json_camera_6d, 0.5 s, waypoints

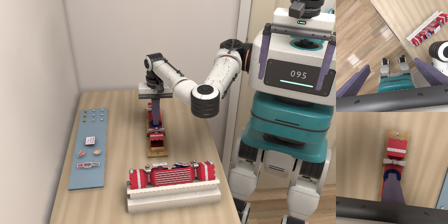R -49 36 1352, -1 84 55, -100 4 -8, 0. L 306 -84 842, 0 83 55, -91 -23 35, 128. Base. Camera 856, 0 -83 -55
{"right": {"position": [-0.049, 0.036, 1.352], "rotation": [0.090, 0.548, -0.832, -0.996, 0.044, -0.079], "gripper": 0.000}, "left": {"position": [0.306, -0.084, 0.842], "rotation": [-0.419, 0.503, -0.756, -0.908, -0.230, 0.350], "gripper": 0.128}, "base": [0.000, 0.000, 0.000]}

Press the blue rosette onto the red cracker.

{"right": {"position": [-0.055, 0.019, 1.337], "rotation": [0.091, 0.547, -0.832, -0.996, 0.048, -0.077], "gripper": 0.040}, "left": {"position": [0.305, -0.083, 0.842], "rotation": [-0.419, 0.503, -0.756, -0.908, -0.229, 0.351], "gripper": 0.128}, "base": [0.000, 0.000, 0.000]}
